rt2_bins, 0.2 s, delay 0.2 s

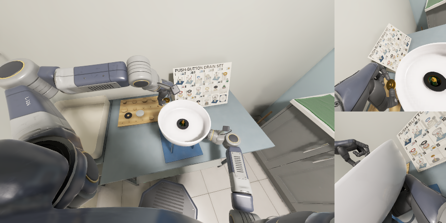R 403 6 138, -42 90 -14, 91 42 0, 15, tips 15 27 124, 16 67 125, 7 46 63, -10 43 56, -22 42 51. L 465 107 276, 0 0 -100, -95 32 0, 14, tips 17 -26 107, 18 -66 108, 6 -45 65, -10 -41 58, -21 -41 53. Base. Head 13 52. Camera 106 18 660, 60 14 -79, 23 -97 0

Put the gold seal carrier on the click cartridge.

0 128 128 128 128 128 128 254 128 128 128 128 128 128 128 128 128 128 128 128 128 128 128 110 100 115 127 130 124 255 128 128 128 128 128 128 128 128 128 128 128 128 128 128 128 128 128 128 128 128
